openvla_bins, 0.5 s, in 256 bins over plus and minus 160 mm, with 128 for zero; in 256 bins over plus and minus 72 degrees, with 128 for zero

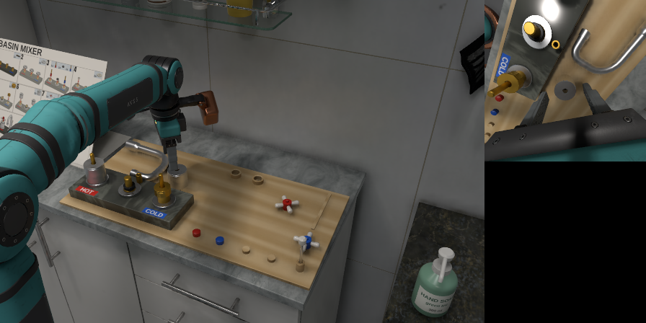R -181 -11 1190, 0 81 58, -31 -55 77, 66. Base. Camera 779, -1 -81 -58

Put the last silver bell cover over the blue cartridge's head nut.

133 129 130 128 127 127 153 128 128 128
